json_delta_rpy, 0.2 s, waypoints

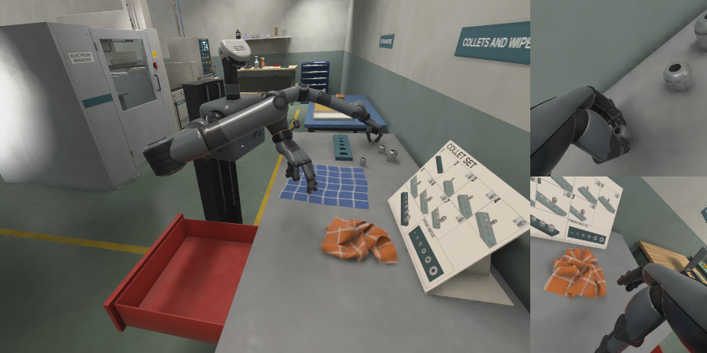R 470 -249 1039, 3 -1 -100, 88 -47 3, 96, tips 17 -13 122, 29 106 123, 6 107 125, -13 40 67. L 578 661 883, 3 2 -100, -95 -31 -4, 17, tips 17 -30 123, 25 -64 124, 6 -62 124, -13 -40 59. Base. Camera 726 -881 1430, -46 75 -48, 87 50 -5

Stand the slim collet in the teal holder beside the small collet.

{"right": {"position": {"x": -0.4, "y": -0.3, "z": 0.4}, "rotation": {"roll": -0.4, "pitch": 0.1, "yaw": 0.7}, "thumb": {"thumb_x": 0.0, "thumb_y": 0.3, "thumb_z": 0.1}, "ring": {"ring_x": -0.3, "ring_y": -0.1, "ring_z": 0.5}}, "left": {"position": {"x": -40.4, "y": -21.0, "z": 30.6}, "rotation": {"roll": 0.0, "pitch": 0.1, "yaw": -0.9}, "grip": 0.02, "thumb": {"thumb_x": 1.0, "thumb_y": -13.5, "thumb_z": -4.0}, "index": {"index_x": 0.0, "index_y": 5.5, "index_z": -1.6}, "middle": {"middle_x": 0.0, "middle_y": 5.6, "middle_z": -2.6}, "ring": {"ring_x": 0.0, "ring_y": -1.4, "ring_z": -1.5}}, "base": {"forward": 0.1, "left": 0.0, "turn_left": 0.0}}
